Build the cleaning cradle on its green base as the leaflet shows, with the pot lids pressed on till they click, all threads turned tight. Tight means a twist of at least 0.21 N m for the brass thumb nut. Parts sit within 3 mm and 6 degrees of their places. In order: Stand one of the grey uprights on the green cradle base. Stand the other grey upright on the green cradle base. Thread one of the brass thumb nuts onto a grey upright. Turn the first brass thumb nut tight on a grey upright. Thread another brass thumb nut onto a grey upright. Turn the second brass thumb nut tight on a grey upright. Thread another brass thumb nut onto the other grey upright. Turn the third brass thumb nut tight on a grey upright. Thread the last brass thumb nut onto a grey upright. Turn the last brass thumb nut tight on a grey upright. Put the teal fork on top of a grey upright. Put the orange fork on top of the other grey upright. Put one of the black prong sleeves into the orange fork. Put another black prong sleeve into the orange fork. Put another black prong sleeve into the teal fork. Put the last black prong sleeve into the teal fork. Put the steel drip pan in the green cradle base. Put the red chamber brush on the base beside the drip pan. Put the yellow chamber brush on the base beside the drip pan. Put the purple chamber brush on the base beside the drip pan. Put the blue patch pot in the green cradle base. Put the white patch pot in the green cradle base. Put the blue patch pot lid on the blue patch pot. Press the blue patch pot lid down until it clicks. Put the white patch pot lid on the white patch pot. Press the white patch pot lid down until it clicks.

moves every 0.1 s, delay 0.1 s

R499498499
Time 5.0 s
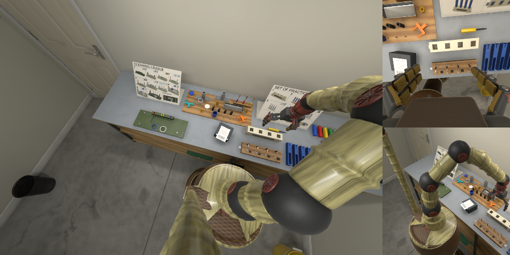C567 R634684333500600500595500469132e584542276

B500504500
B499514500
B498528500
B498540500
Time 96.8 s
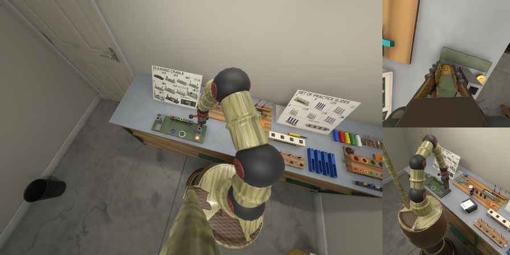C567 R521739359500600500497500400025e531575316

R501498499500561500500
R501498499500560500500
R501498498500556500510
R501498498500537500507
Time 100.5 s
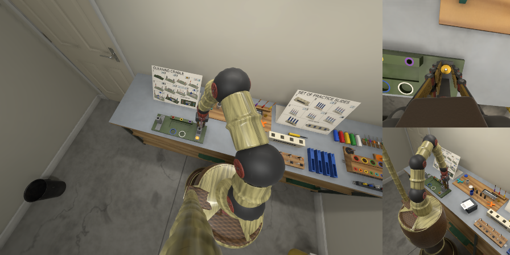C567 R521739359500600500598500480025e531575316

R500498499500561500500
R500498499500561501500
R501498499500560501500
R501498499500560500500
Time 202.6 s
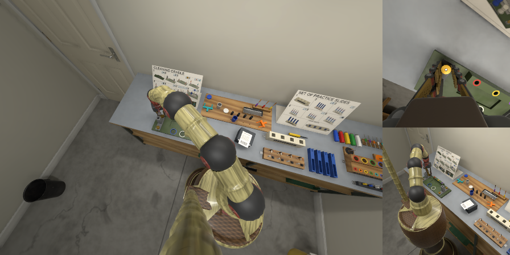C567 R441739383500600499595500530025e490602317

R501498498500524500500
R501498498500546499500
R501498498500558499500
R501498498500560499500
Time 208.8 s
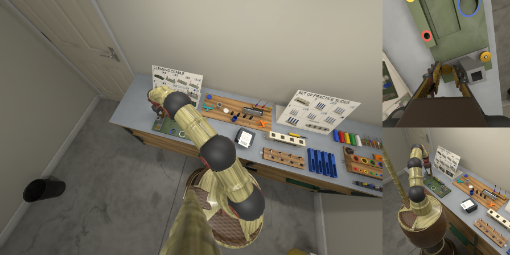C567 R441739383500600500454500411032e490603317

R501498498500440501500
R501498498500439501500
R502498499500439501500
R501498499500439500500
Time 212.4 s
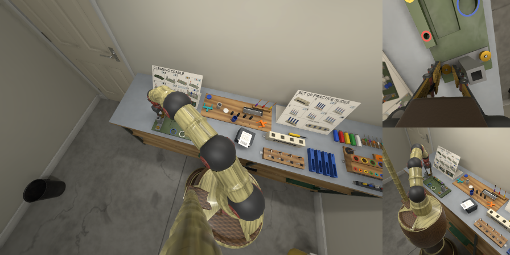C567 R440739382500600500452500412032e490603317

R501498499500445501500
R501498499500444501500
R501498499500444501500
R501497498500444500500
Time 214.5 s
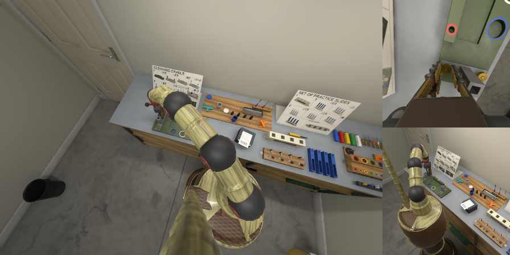C567 R440739382500600500481500402026e490602317

hold
R501497499500504500500
hold
hold
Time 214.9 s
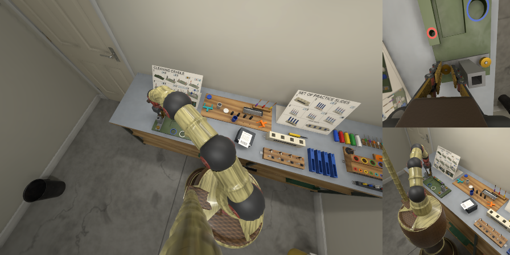C567 R441739382500600500458500409025e490602317

R501497499500515500500
R501497499500527500500
R501497499500523500500
hold
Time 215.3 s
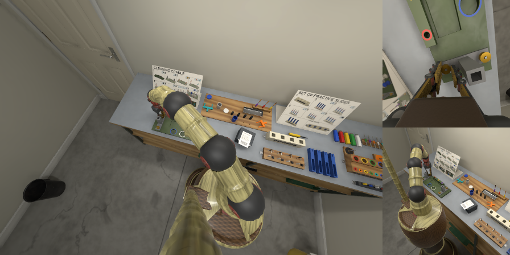C567 R441739382500600500443500418025e490602317

hold
hold
R502497498500501499510
hold
hold
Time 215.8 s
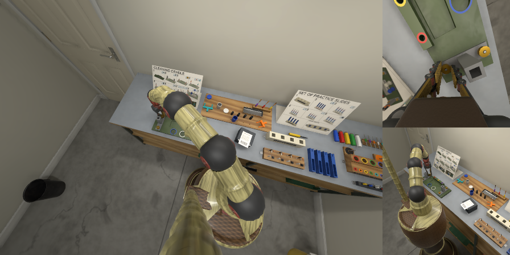C567 R441739382500600500436500423025e490602317

hold
hold
R501498499500500500500
hold
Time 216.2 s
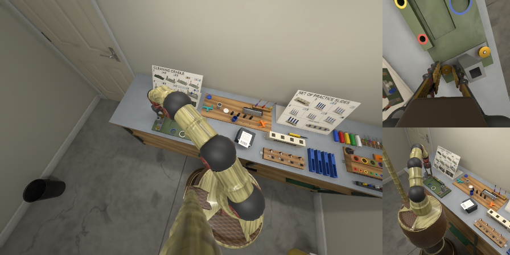C567 R441739382500600500436500423035e490602317

hold
R500488499
R501470498
R506453500500497501500
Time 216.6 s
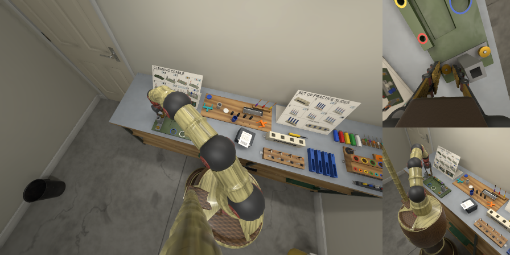C567 R441739382501600499436500423035e490602317

R515446501500492501500
R529449506501484501500
R543456510501475502500
R553466513501469502540
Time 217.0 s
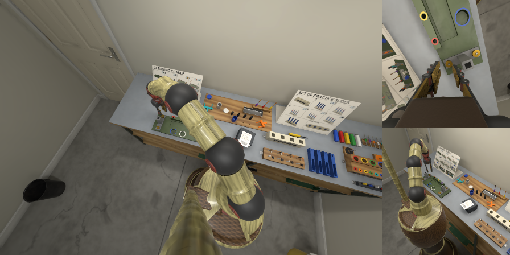C567 R448717384499600501449500414035e500582314

R558474515500466502540
R561482514500465502540
R562487513500464503540
R562490513500463503540
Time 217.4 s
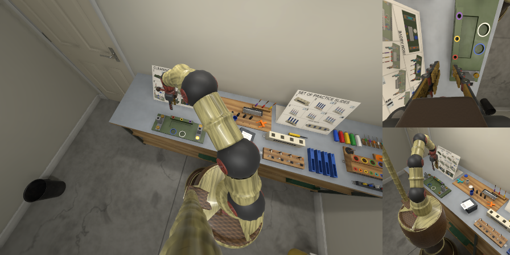C567 R468709390495600500488500401041e510575315

R563492514500463503540
R563494514499463503540
R563495514499463502540
R563495514499462502534
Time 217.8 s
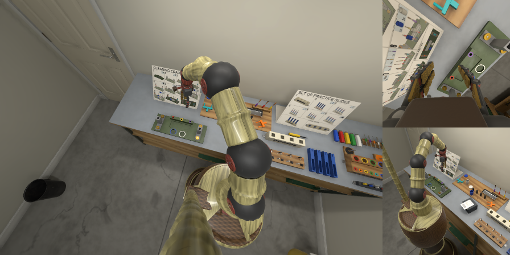C567 R497706397490599495545500411079e528572320

R562496513498463502500
R562501513498463502500
R561509513498464501500
R555521511498468501500
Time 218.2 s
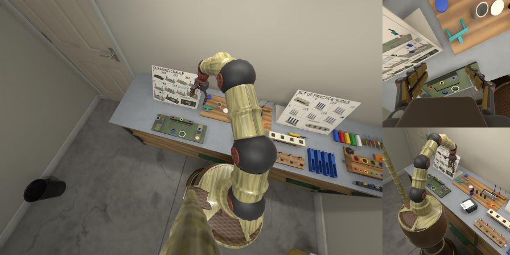C567 R522706402492599488584500445109e540577326

R544533509498474500500
R530542506499482500500
R516545502500490500500
R506539500501496499500
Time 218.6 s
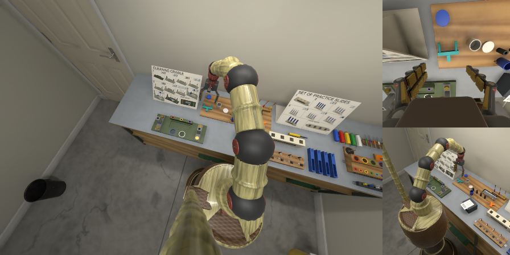C567 R537718406495598483597500474109e545588332

R502528498
R500514499
R500505498
hold
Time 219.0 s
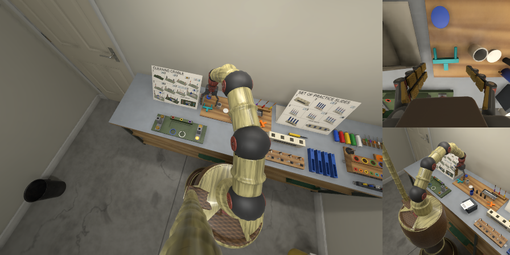C567 R539731406496598483597500477109e546597336

hold
hold
hold
R499498498
hold
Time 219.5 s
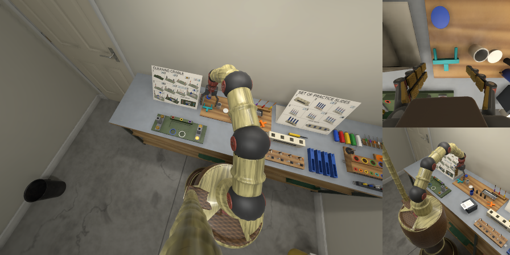C567 R539732406496598483597500477109e545597336

hold
hold
R501507500493500502500
R502517502487500504470
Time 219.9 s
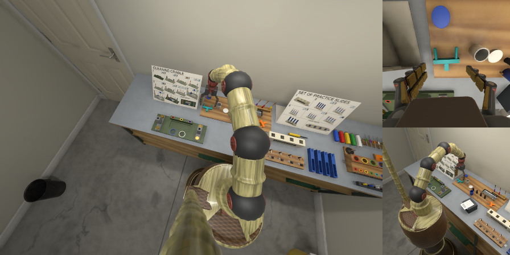C567 R538732406496598483597500477109e545597336

R502528501488500503500
R502530500
R500519497
R500505497
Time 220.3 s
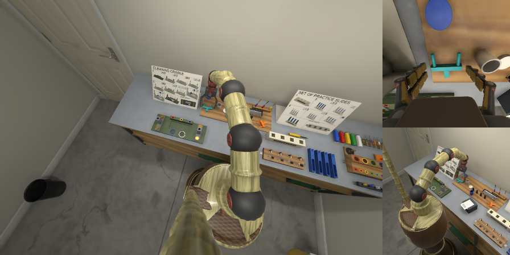C567 R539743406493595469597499477105e546614341

hold
hold
hold
hold
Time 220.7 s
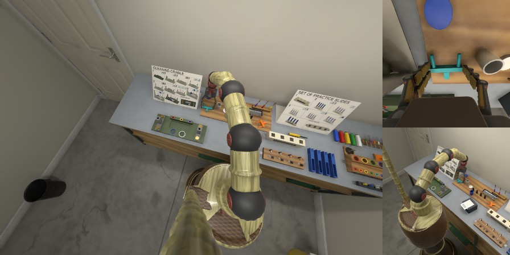C567 R539743407493595470597500477090e547615342

R499483496500503500500
R497466491501508500500
R494454484504517499500
R491456475506525498500
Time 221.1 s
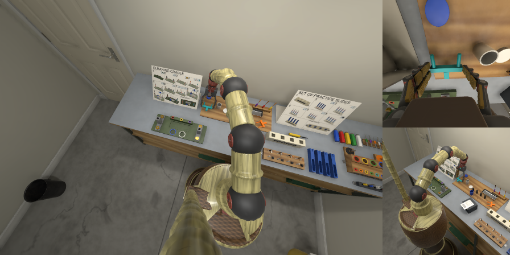C567 R538735404491596472595500470089e547608339

R488462471508530495500
R487468471509531493500
R487475472510530491500
R488478472511528489500
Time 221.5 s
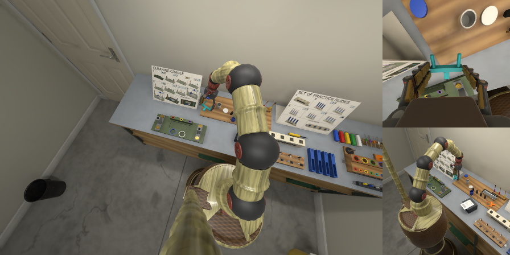C567 R533722395490599489574500433089e545582328

R489481472510526486500
R489482473509524485500
R490484474507522484500
R491485474506521482500
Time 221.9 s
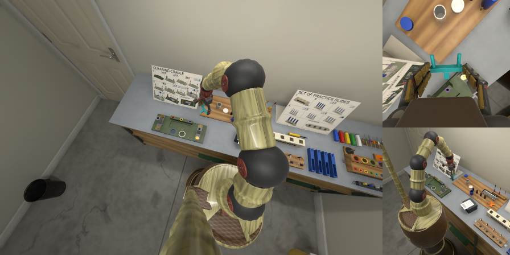C567 R527714383511599505542500409089e534565312

R491485474506522480500
R490485472505522477500
R490484470504521475500
R489484469503520473500
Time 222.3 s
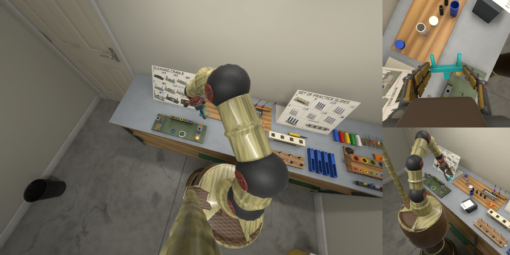C567 R523708372541591505513499401089e521565306

R489485469501520471500
R489487469499519469500
R489490469497516469500
R489493468495514469500
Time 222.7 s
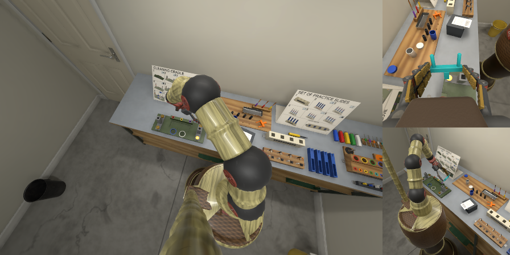C567 R519704362570571493489500401089e509573308

R490498469493511470500
R491505472493508473500
R494512478494505479500
R497517486496503487500
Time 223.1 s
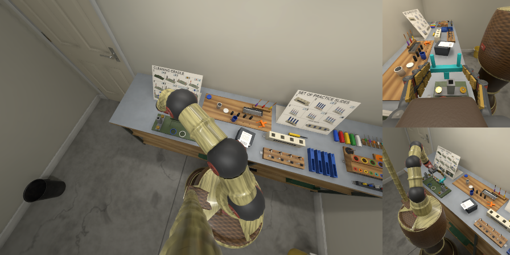C567 R515706349590536476475500403089e492598313

R500517493498502494500
R501514497
R501509498500500500500
Re494508507
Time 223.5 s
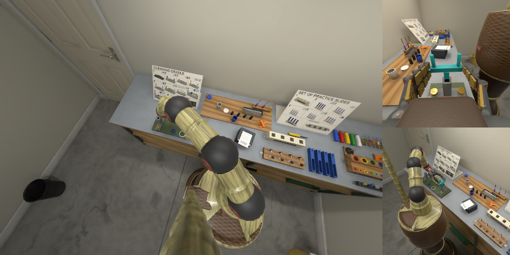C567 R515712348592530474473500404089e490606315

hold
hold
hold
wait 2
R502499498
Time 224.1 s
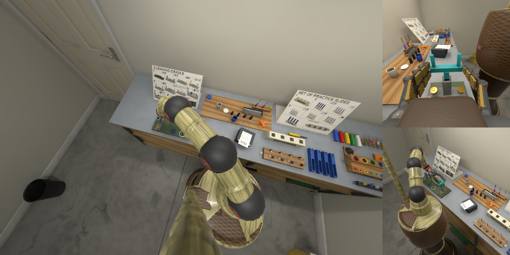C567 R514712348592531474473500404089e489607316

hold
R502498498
hold
R501498499
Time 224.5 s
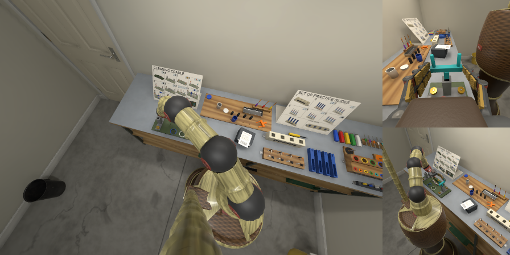C567 R515712348592531474473500404089e490607316

hold
R501503499
R501508498501499501500
R501507498
hold
